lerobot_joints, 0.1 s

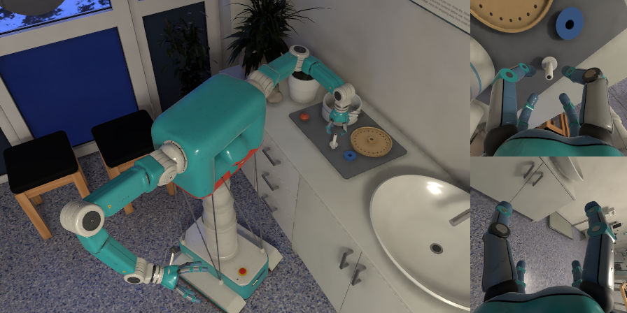R joints -11 108 -57 121 62 44 81, 284 -421 125, 73 57 -38, 65 -75 12, 126, tips 0 -73 123, 72 0 123, 0 72 123, -72 0 123. L joints -17 82 10 116 -101 87 -5, 290 526 130, -1 2 -100, 91 -42 -1, 56, tips 0 35 123, 34 0 123, 0 -35 123, -35 0 123. Torso joints 422. Base. Camera 827 -832 1442, -45 52 -73, 78 62 -3
{"right_j1.pos": -10.9, "right_j2.pos": 107.5, "right_j3.pos": -56.5, "right_j4.pos": 121.1, "right_j5.pos": 61.7, "right_j6.pos": 44.4, "right_j7.pos": 81.1, "right_grip.pos": 100, "right_thumb_x.pos": 0.0, "right_thumb_y.pos": -72.6, "right_thumb_z.pos": 123.2, "right_index_x.pos": 72.4, "right_index_y.pos": 0.0, "right_index_z.pos": 123.3, "right_middle_x.pos": 0.0, "right_middle_y.pos": 72.4, "right_middle_z.pos": 123.3, "right_ring_x.pos": -72.4, "right_ring_y.pos": 0.0, "right_ring_z.pos": 123.3, "left_j1.pos": -16.5, "left_j2.pos": 81.9, "left_j3.pos": 9.6, "left_j4.pos": 116.3, "left_j5.pos": -100.6, "left_j6.pos": 86.5, "left_j7.pos": -5.0, "left_grip.pos": 44, "left_thumb_x.pos": 0.0, "left_thumb_y.pos": 34.7, "left_thumb_z.pos": 123.0, "left_index_x.pos": 34.4, "left_index_y.pos": 0.0, "left_index_z.pos": 123.2, "left_middle_x.pos": 0.0, "left_middle_y.pos": -34.8, "left_middle_z.pos": 123.1, "left_ring_x.pos": -34.9, "left_ring_y.pos": 0.0, "left_ring_z.pos": 123.4, "t1.pos": 422.2, "forward.pos": 0.0, "left.pos": 0.0, "turn_left.pos": 0.0}

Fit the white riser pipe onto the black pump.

{"right_j1.pos": -10.8, "right_j2.pos": 107.5, "right_j3.pos": -56.5, "right_j4.pos": 121.1, "right_j5.pos": 61.7, "right_j6.pos": 44.4, "right_j7.pos": 81.2, "right_grip.pos": 100, "right_thumb_x.pos": 0.0, "right_thumb_y.pos": -72.5, "right_thumb_z.pos": 123.2, "right_index_x.pos": 72.3, "right_index_y.pos": 0.0, "right_index_z.pos": 123.3, "right_middle_x.pos": 0.0, "right_middle_y.pos": 72.3, "right_middle_z.pos": 123.3, "right_ring_x.pos": -72.3, "right_ring_y.pos": 0.0, "right_ring_z.pos": 123.3, "left_j1.pos": -15.8, "left_j2.pos": 81.6, "left_j3.pos": 8.6, "left_j4.pos": 115.9, "left_j5.pos": -100.5, "left_j6.pos": 86.5, "left_j7.pos": -5.1, "left_grip.pos": 45, "left_thumb_x.pos": 0.0, "left_thumb_y.pos": 35.5, "left_thumb_z.pos": 123.0, "left_index_x.pos": 34.5, "left_index_y.pos": 0.0, "left_index_z.pos": 123.1, "left_middle_x.pos": 0.0, "left_middle_y.pos": -35.6, "left_middle_z.pos": 123.0, "left_ring_x.pos": -35.4, "left_ring_y.pos": 0.0, "left_ring_z.pos": 123.3, "t1.pos": 422.2, "forward.pos": 0.0, "left.pos": 0.0, "turn_left.pos": 0.0}
